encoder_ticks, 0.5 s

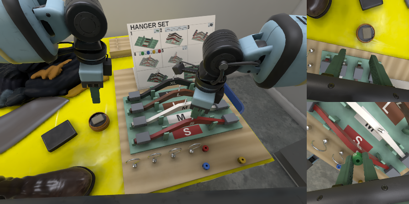R joints 128 39 -100 117 -85 83 11, 438 -147 168, 0 0 -100, 91 -41 0, 20. L joints 129 31 -94 103 98 -103 -7, 479 160 225, -4 22 -98, 98 20 0, 48. Torso joints 388. Base. Head -2 52. Camera 196 -2 534, 61 -2 -79, -4 -100 0
3508,2491,906,3380,1085,2990,2174,20,3517,2399,984,3219,3160,880,1967,48,388,0,0,2048,2025,2641

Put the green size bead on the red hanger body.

3505,2490,905,3387,1081,2989,2182,0,3517,2399,984,3218,3160,880,1966,48,388,0,0,2048,2025,2641
